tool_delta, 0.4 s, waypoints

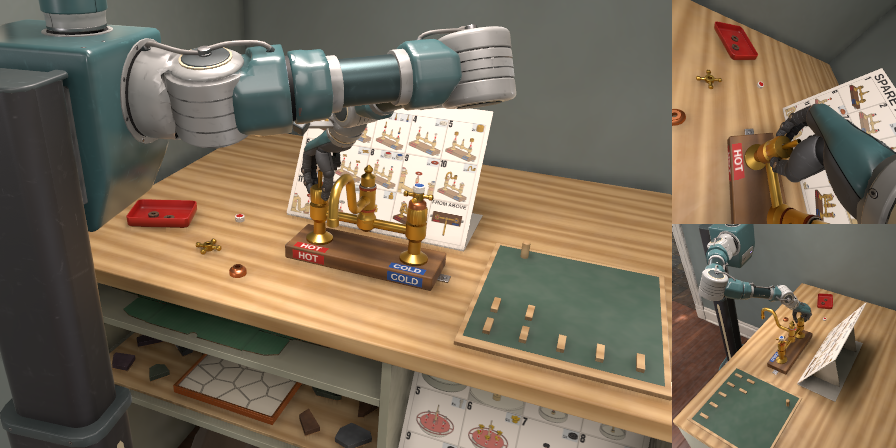R -24 510 1174, 0 100 -2, -51 1 86, 30, tips 16 24 124, 24 68 126, 6 70 125, -10 42 56, -22 42 51. Base. Camera 1512, 1 45 89, 100 -2 0

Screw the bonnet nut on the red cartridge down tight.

R499500501499500564485t501515496i499491498m499492498r500500500l500500500 B500500500
